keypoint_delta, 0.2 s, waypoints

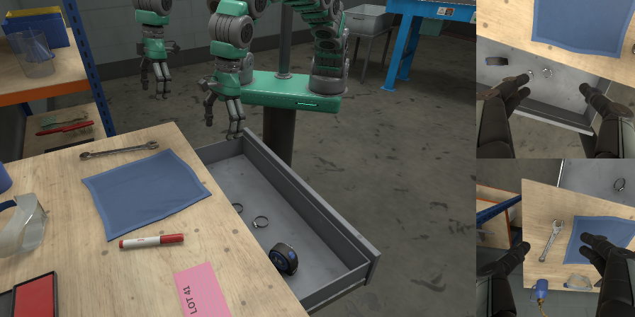R -261 368 857, -14 98 -15, 67 -2 -74, 78, tips 0 -49 146, 12 46 146, -12 46 146. L -58 411 705, -16 97 -17, -67 2 74, 78, tips 0 46 146, 12 -48 147, -12 -48 147. Camera 694, -2 59 81, 100 3 0

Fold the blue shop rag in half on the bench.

R503506487510499488483497504t500511500i500490500m500490500 L469509496503499488485496497t500495500i500505500m500505500
